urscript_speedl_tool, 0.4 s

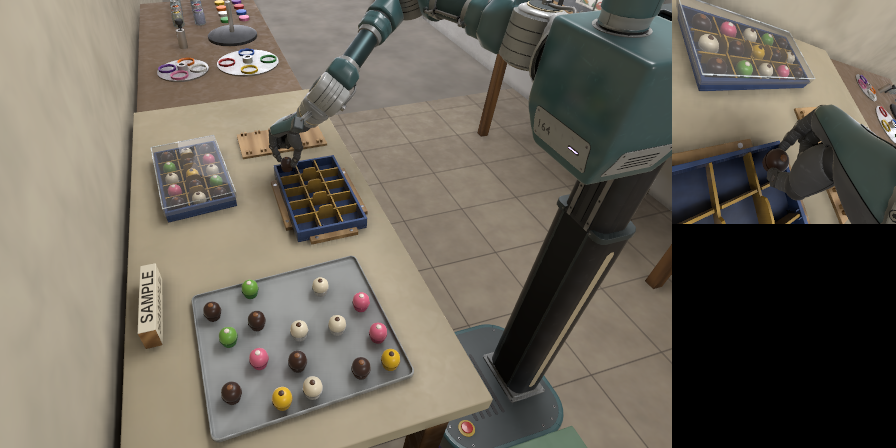R -120 647 929, -3 100 1, -89 -3 45, 14, tips 16 27 124, 15 67 126, 6 45 64, -10 42 57, -22 42 52. Base. Camera 1559, 0 68 73, 100 0 0

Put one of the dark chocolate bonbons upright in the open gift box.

speedl(in_tool([0.000, -0.005, 0.049, 0.00, 0.00, 0.00]), a=5)
rq_move(255)
set_thumb([0.000, 0.000, 0.000])
set_index([0.000, 0.000, 0.000])
set_middle([0.000, 0.000, 0.000])
set_ring([0.000, 0.000, 0.000])
set_little([0.000, 0.000, 0.000])
set_base([0.000, 0.000, 0.000])
